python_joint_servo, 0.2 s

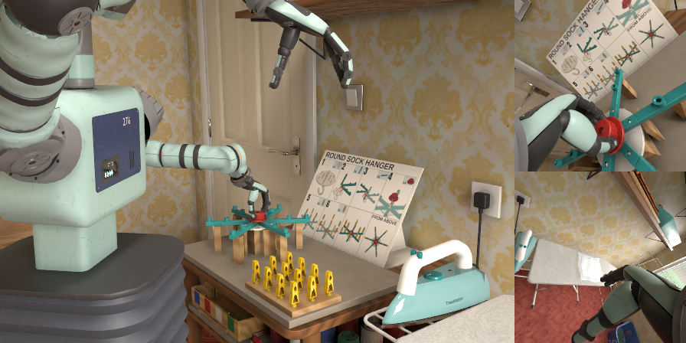R joints 121 69 -78 107 -119 103 -147, 452 -147 538, 0 0 -100, 100 0 0, 81, tips 13 -10 103, 18 89 104, 3 90 105. L joints -40 54 25 124 52 -85 91, 224 561 131, -1 0 -100, -55 -84 1, 27, tips 14 -18 104, 18 -56 105, 3 -58 105. Torso joints 335. Base. Camera 534 -905 567, -20 96 -20, 98 20 -3
right.servo_j([2.107, 1.204, -1.359, 1.866, -2.076, 1.790, -2.559])
right.gripper.move(0.081)
right.move_thumb(0.013, -0.010, 0.103)
right.move_index(0.018, 0.089, 0.104)
right.move_middle(0.003, 0.090, 0.105)
left.servo_j([-0.695, 0.939, 0.439, 2.164, 0.904, -1.479, 1.583])
left.gripper.move(0.027)
left.move_thumb(0.014, -0.018, 0.104)
left.move_index(0.018, -0.056, 0.105)
left.move_middle(0.003, -0.058, 0.105)
torso.move(0.335)
base.move(0.000, 0.000, 0.000)

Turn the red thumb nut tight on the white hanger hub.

right.servo_j([2.106, 1.201, -1.360, 1.863, -2.077, 1.789, -2.559])
left.servo_j([-0.874, 1.038, 0.495, 2.082, 1.013, -0.945, 0.945])
left.gripper.move(0.012)
left.move_thumb(0.014, -0.039, 0.098)
left.move_index(0.017, -0.044, 0.102)
left.move_middle(0.003, -0.052, 0.103)
